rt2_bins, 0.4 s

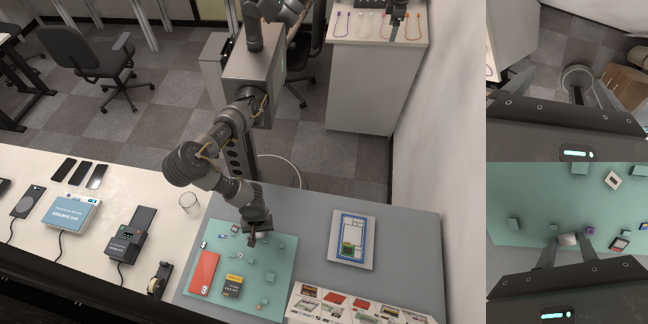R 162 -581 19, 0 0 -100, -96 -29 0, 41. L 560 303 302, 0 0 -100, 0 -100 0, 110. Base. Camera 364 -984 1128, -26 52 -81, 96 25 -14

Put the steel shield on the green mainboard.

0 127 128 128 127 127 128 206 128 128 128 128 128 128 0 128 128 128
